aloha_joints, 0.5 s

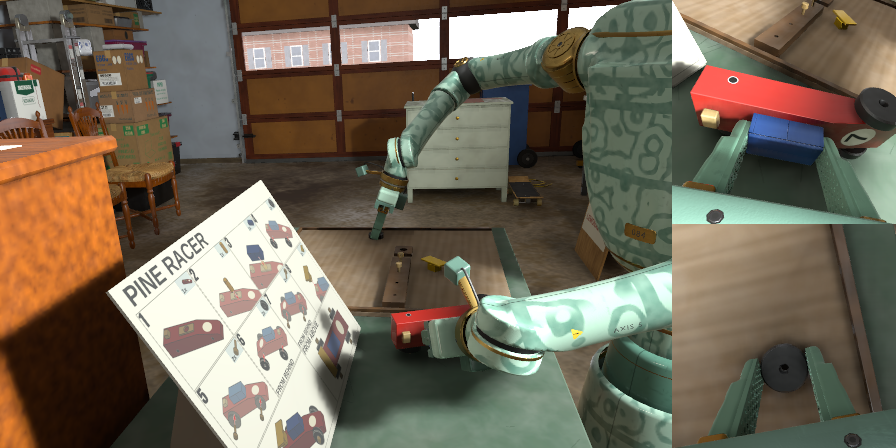R joints 48 87 -73 106 70 -56 -96, 410 -521 761, 29 -17 -94, -54 -84 -1, 36. L joints 65 16 -67 46 146 -83 106, 554 22 781, -19 -85 -48, -97 22 0, 54. Torso joints 269. Base. Camera 939 604 1175, -34 -89 -30, -93 37 -6
[1.127, 0.282, -1.173, 0.801, 2.542, -1.445, 1.849, 0.49, 0.845, 1.520, -1.273, 1.858, 1.214, -0.974, -1.681, 0.33, 0.269, 0.000, 0.000, 0.000]

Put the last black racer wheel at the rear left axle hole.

[1.126, 0.284, -1.174, 0.808, 2.531, -1.436, 1.838, 0.40, 0.879, 1.558, -1.232, 1.932, 1.284, -1.060, -1.681, 0.24, 0.269, 0.000, 0.000, 0.000]
